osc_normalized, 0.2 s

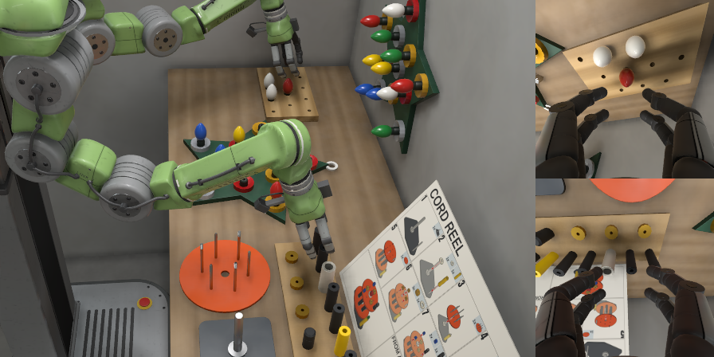R 541 -269 972, 34 0 -94, 0 100 0, 61, tips 18 -38 147, 18 38 147, -18 38 147, -18 -38 146. L 585 370 953, 32 -11 -94, 30 95 -1, 48, tips 18 32 147, 18 -33 147, -18 -32 147, -18 32 146. Base. Camera 292 -1079 1879, 13 73 -67, 99 -12 6

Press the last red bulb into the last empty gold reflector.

[0.002, 0.003, 0.000, 0.000, 0.000, 0.000, 0.04, 0.000, 0.000, 0.000, 0.000, 0.000, 0.000, 0.000, 0.000, 0.000, 0.000, 0.000, 0.000, 0.036, 0.005, -0.071, -0.004, -0.002, -0.005, 0.24, 0.000, 0.000, 0.000, 0.000, 0.000, 0.000, 0.000, 0.000, 0.000, 0.000, 0.000, 0.000, 0.000, 0.000, 0.000]
